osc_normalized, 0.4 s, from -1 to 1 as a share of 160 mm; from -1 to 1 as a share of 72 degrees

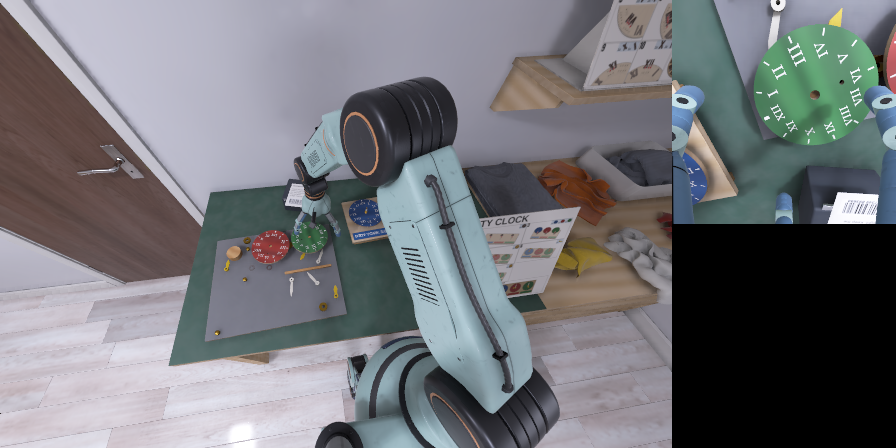R 492 204 85, -1 0 -100, 65 76 -1, 142, tips 0 -82 147, 71 41 146, -71 41 147. Base. Head -7 56. Camera 40 201 734, 56 -7 -83, -13 -99 0

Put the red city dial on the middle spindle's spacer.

[-0.161, 0.597, 0.027, 0.004, -0.004, 0.104, -1.00, 0.000, 0.000, 0.000, 0.000, 0.000, 0.000, 0.000, 0.000, 0.000, 0.000, 0.000, 0.000, 0.000, 0.000]
